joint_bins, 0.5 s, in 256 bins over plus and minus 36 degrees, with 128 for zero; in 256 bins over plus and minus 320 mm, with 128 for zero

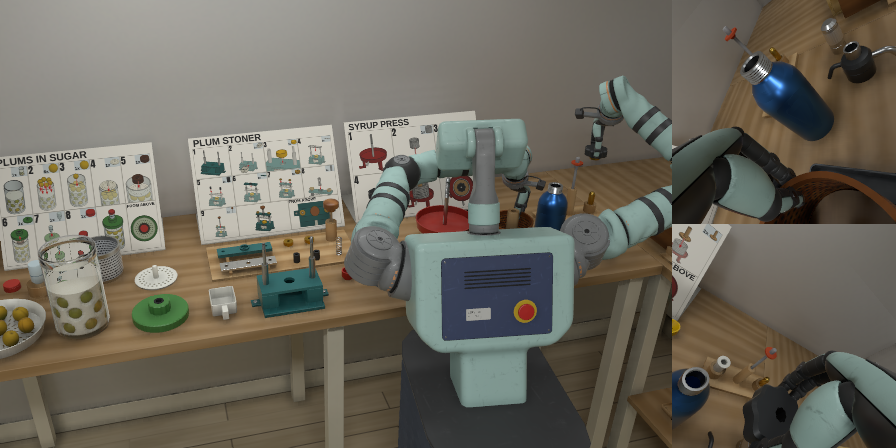R joints 141 109 -81 112 -130 119 -170, 478 -403 304, -1 0 -100, 93 -36 -1, 46, tips 13 9 105, 18 68 105, 3 68 105. L joints 124 10 -72 76 105 -93 86, 476 -219 121, -13 9 -99, -80 58 16, 0, tips 12 -33 104, 18 -42 106, 1 -42 104. Torso joints 100. Base. Camera -1122 438 1011, 87 -9 -48, -11 -99 0

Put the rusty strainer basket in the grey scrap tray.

128 128 128 128 128 128 128 99 128 128 128 128 128 128 128 128 128 114 125 118 136 106 141 133 0 127 128 128 128 128 128 128 128 128 128 128 128 128
